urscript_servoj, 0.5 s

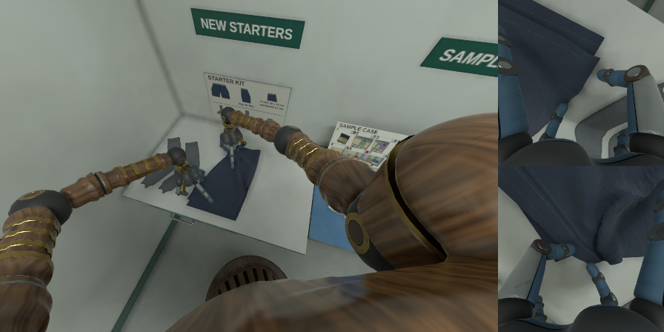R joints 19 57 -76 41 58 -74 -48, 827 -209 821, -1 0 -100, 33 94 -1, 39, tips 0 -30 179, 146 0 157, 0 29 179, -146 0 158. L joints 29 66 -112 83 67 -67 2, 655 84 827, 0 -1 -100, -48 88 -1, 89, tips 0 54 179, 146 0 157, 0 -55 179, -146 0 157. Torso joints 506. Base. Head -22 56. Camera 104 -27 1738, 51 -21 -83, -38 -93 0
servoj([0.3307, 0.9887, -1.3321, 0.7169, 1.0064, -1.2868, -0.8339]) # right
rq_move(204) # right
set_thumb([0.000, -0.030, 0.179]) # right
set_index([0.146, 0.000, 0.157]) # right
set_middle([0.000, 0.029, 0.179]) # right
set_ring([-0.146, 0.000, 0.158]) # right
servoj([0.5145, 1.1452, -1.9479, 1.4535, 1.1612, -1.1712, 0.0317]) # left
rq_move(138) # left
set_thumb([0.000, 0.054, 0.179]) # left
set_index([0.146, 0.000, 0.157]) # left
set_middle([0.000, -0.055, 0.179]) # left
set_ring([-0.146, 0.000, 0.157]) # left
set_torso([0.506])
set_base([0.000, 0.000, 0.0000])
set_head([-0.3848, 0.9790])

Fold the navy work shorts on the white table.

servoj([0.3487, 0.9816, -1.3330, 0.7307, 1.0034, -1.2850, -0.8393]) # right
rq_move(226) # right
set_thumb([0.000, -0.021, 0.179]) # right
set_index([0.146, 0.000, 0.158]) # right
set_middle([0.000, 0.019, 0.179]) # right
set_ring([-0.146, 0.000, 0.157]) # right
set_index([0.146, 0.000, 0.158]) # left
set_ring([-0.146, 0.000, 0.158]) # left
